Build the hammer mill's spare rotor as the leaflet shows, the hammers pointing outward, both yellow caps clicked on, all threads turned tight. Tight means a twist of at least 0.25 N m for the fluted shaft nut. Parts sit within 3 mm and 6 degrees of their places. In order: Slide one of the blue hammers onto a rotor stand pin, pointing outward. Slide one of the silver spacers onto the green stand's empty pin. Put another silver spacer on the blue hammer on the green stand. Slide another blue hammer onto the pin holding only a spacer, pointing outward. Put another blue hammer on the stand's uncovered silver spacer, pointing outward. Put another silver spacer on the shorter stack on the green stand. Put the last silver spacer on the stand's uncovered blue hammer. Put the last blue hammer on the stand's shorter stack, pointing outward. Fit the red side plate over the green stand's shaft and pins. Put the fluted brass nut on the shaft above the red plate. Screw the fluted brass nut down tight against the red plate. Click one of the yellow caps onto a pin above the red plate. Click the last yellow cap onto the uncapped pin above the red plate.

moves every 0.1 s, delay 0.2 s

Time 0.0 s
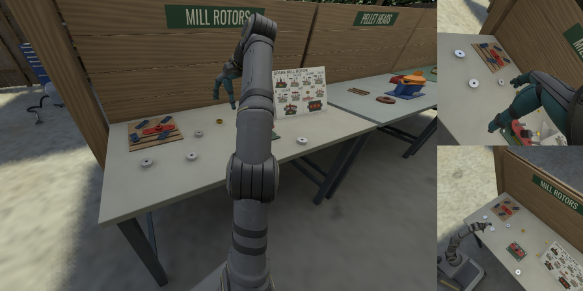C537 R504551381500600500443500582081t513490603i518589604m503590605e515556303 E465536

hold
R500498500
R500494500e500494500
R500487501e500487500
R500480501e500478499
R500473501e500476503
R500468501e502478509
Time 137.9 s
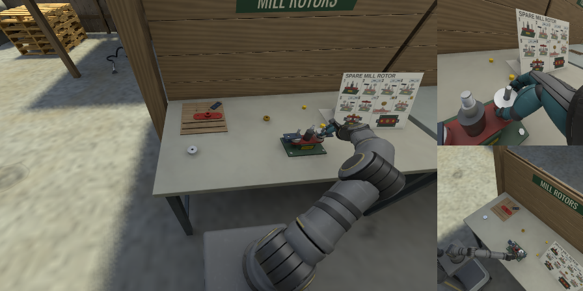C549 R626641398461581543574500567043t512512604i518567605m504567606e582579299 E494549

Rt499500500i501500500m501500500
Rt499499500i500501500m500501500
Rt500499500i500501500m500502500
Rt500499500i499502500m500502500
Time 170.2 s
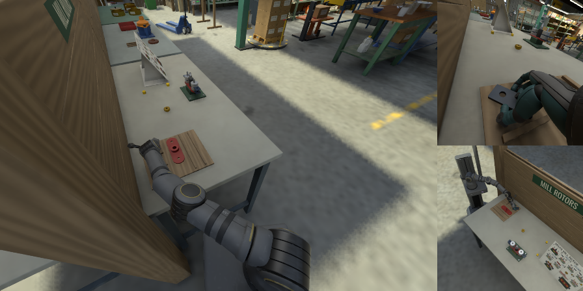C549 R412664389450585513525500597020t514516590i514562591m505536562e480610296 E494549

Rt499501499i500497499m500500498
Rt500502499i501496499m500500497
hold
Rt500504499i501495499m500500497
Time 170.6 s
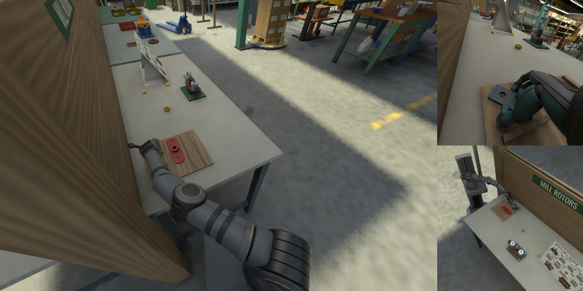C549 R412664389450585513525500597020t514516590i514561591m505537561e480610296 E494549

Rt500502500i500496500m500500497
Ri500497500
Rt500501500m500500498
hold
R501499500
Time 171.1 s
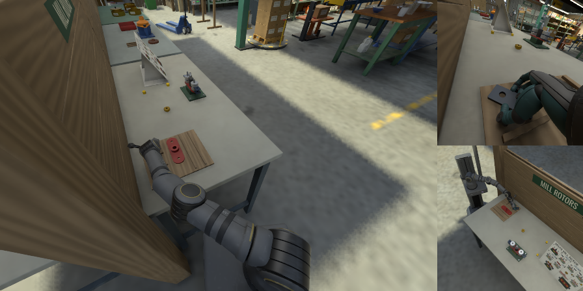C549 R412664389449585513525500597019t514517590i514560591m505537557e480610296 E494549

R501496500
R501492500
R503483500500499500500
R508475499500498500500
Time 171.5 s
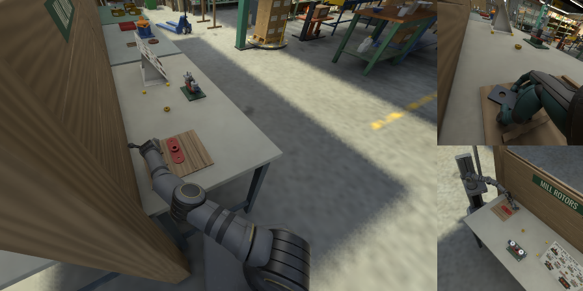C549 R412664389450585513525500597019t514517591i514560592m505537556e479610296 E494549

R520466496500494500500
R534463491499489500500
R552468485499483500500
R564477479498478499500t500503499i501496499
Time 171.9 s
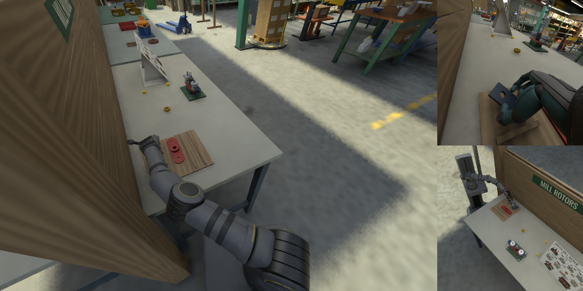C549 R414657388449585512523500597019t514517591i514560592m505537556e479603293 E494549

R568487475499475499500t500504499e580415528
R556490477500478499500t500504501i500496501m500500506e577441528
R534493485501485499500t500504501i500496501
R515497494500493499500t500504501i500496501
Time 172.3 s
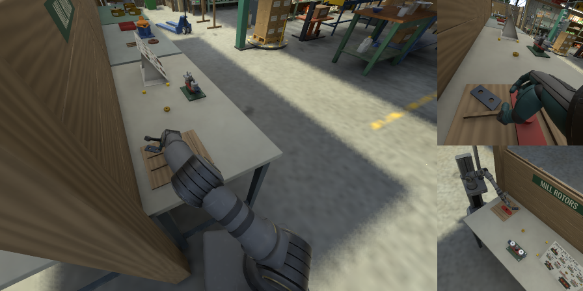C549 R433648383448585499501502600014t514520590i515555591m505537556e493573296 E494549

R505500499i500495500
Rt500503500i500495500
Rt500503500i500495500
R501499500500500500500t500503500i500495500
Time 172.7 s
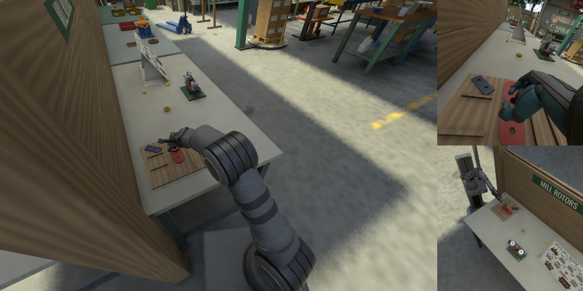C549 R441647378449586494488501599007t514524591i515551592m505536562e506565300 E494549

Rt500503500i500495500
Rt500503500i500495500
Rt500504499i500497499
R500500501t500500499i499507499
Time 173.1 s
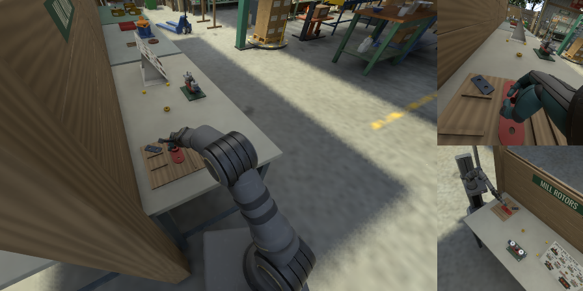C549 R441647378449586493488501599001t514527591i516545592m505536562e506565300 E494549

R496498503500503500500t500493500i499514500
R489497506500506500500t499487500i498518500
R476499511500513501500t499484501i498519500
R465503516500518501500t498487501
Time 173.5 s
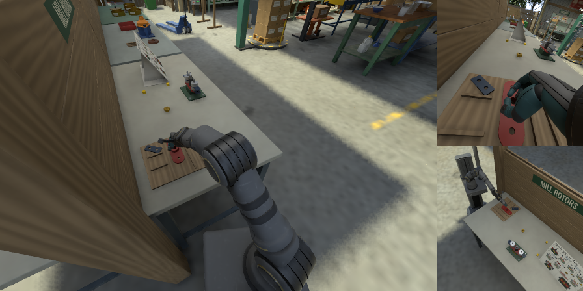C549 R441647379449586494489501599002t514528590i515549591m505537562e505565300 E494549

R456512519501522501500t499491500
R453518518502521501500
R460523512502517501500
R471523507502511501500
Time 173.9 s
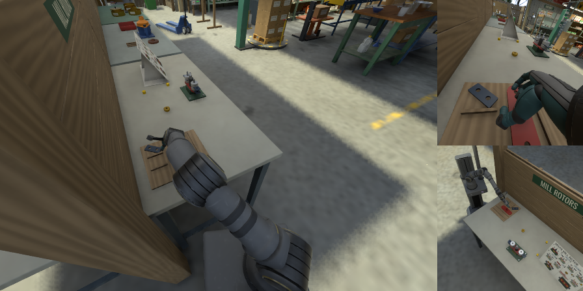C549 R431648384448586502507502600027t513512591i513567591m505537562e488576292 E494549

R485517504
R493510503
hold
hold
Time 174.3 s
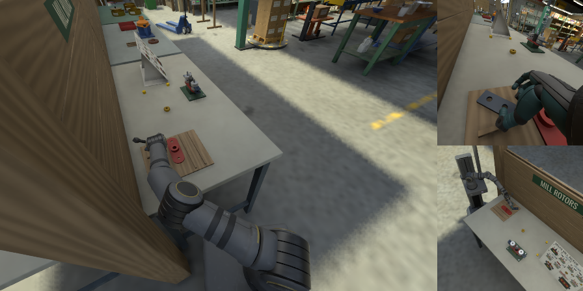C549 R420655387449585512522500597030t513510591i513568591m505537562e478596290 E494549

R501500500
hold
R501500500
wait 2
R499503500
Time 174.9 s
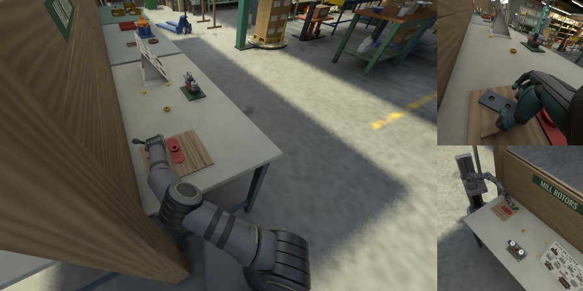C549 R419656388449585512523500597030t513510591i513568591m505537562e478598290 E494549

R497506500
R495512501
R493515502
R492517503
R491515502
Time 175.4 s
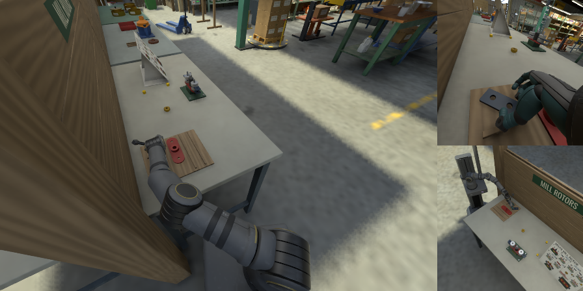C549 R418658388449585512523500597030t513510591i513568591m505537562e478600291 E494549

R494511502
R496507501500500500500
hold
R499504500t498500500
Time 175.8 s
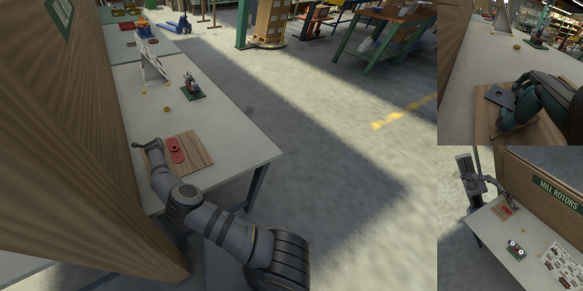C549 R415663389449585512523500597030t513510591i513568591m505537562e478606293 E494549

hold
hold
Rt497499500i499501501
hold
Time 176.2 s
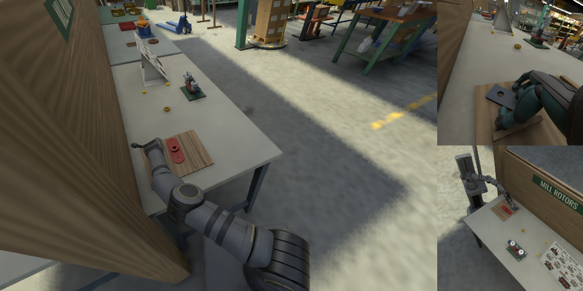C549 R415664389449585512523500597029t515511591i513568591m505537562e478607294 E494549

Rt496499500
hold
R501503501
R501504502i499501501
R502504503
R502505504t496498500i499502501
R502505504t496499499
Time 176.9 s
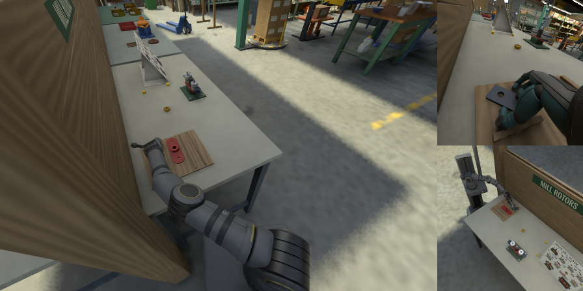C549 R414664389449585512523500597029t514510591i513568591m505537562e478608295 E494549

R502505504
hold
Rt496501499i499503500
hold
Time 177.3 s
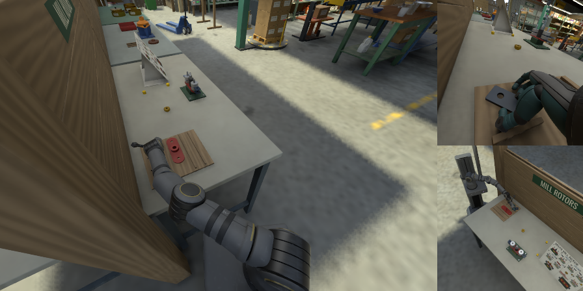C549 R414664390449585512523500597031t513509591i513568591m505537562e479608296 E494549

hold
R503504503t499505499i500496500
R503502503t500505499
R502501502t501505500i501495500
R502500501t500499500i501495500
Ri501495500
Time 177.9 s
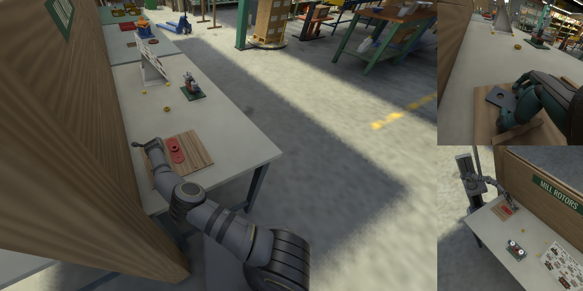C549 R415664390449585512523500597027t513512590i513567591m505537562e479608296 E494549

Ri500495500
Ri500495500
Ri500496500
Ri500496500
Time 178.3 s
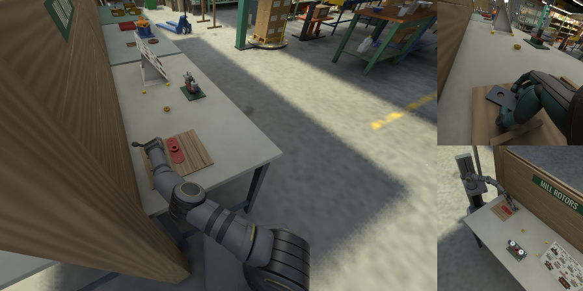C549 R415664390449585512523500597024t514512590i514562591m505537562e479608296 E494549

Ri500500501
Rt499502500i500499500m500500499
Rt500504500i501497499m500500497
hold
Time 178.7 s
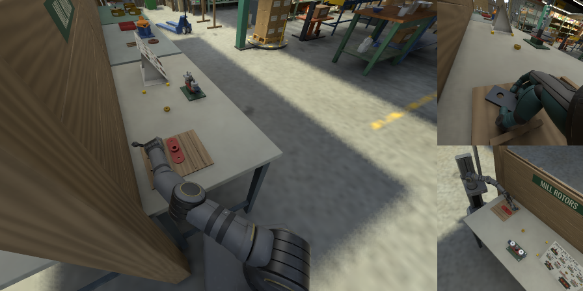C549 R415664390449585512523500597023t514512590i514558591m505537562e479608296 E494549

Rt500504500i501496499m500500497
Rt499502499i500497499m500500497
Rt499501499
hold
hold
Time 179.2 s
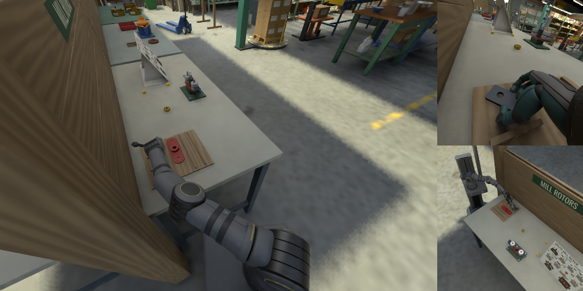C549 R415664390449585512523500597020t514515591i514558592m505537558e479608296 E494549

R501498500
R501496500
R500493500
R500491500
R501489500
R501489500
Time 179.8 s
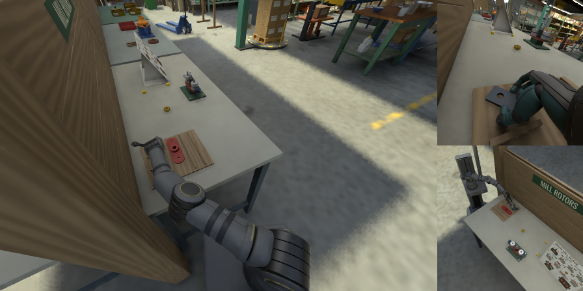C549 R415663390449585512523500597020t514514590i514558591m505537557e479607296 E494549

R501489500
R501490500
R501491500
Rt500502500i500496499m500500499
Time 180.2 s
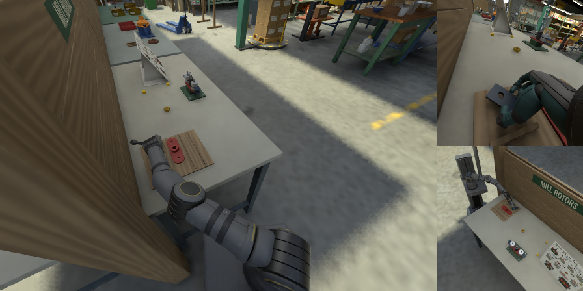C549 R415660390449585512523500597020t513514590i514558591m505537557e479606295 E494549

R501496500t500503500i501496499m500501498
Rt500503499i501495498m500500498
Rt500503498m500500498
Rt500503498m500500498
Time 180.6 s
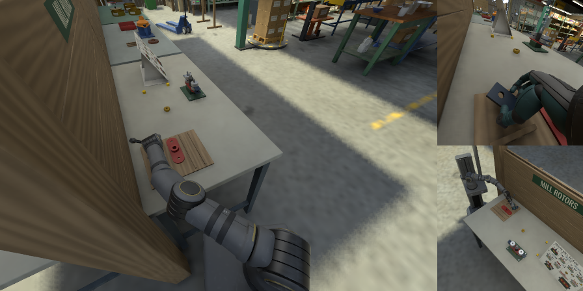C549 R415658390449585512523500597020t513515591i514558592m505537556e479604295 E494549

hold
hold
hold
R501498500
